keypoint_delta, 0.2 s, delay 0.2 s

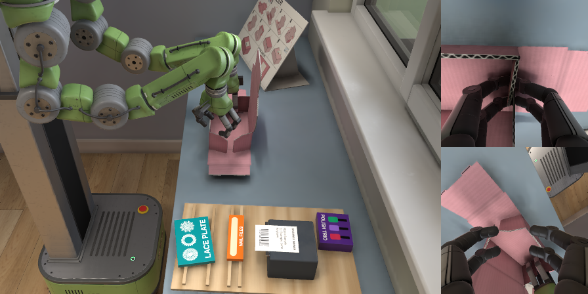R -16 780 1040, -1 98 18, -81 -11 57, 46, tips 18 -31 131, 18 31 131, -18 31 131, -18 -31 131. L 33 869 1265, 6 100 -1, 3 0 100, 0, tips 17 0 142, 18 -13 143, -18 -6 139, -18 7 139. Base. Camera 1623, 0 64 77, 100 0 0

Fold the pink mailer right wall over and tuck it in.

R521499440472503489523495520t500500500i500500500m500501500r500500500 L497514500501501501501501501t501490495i500514496m500514493r500486493 B500500500
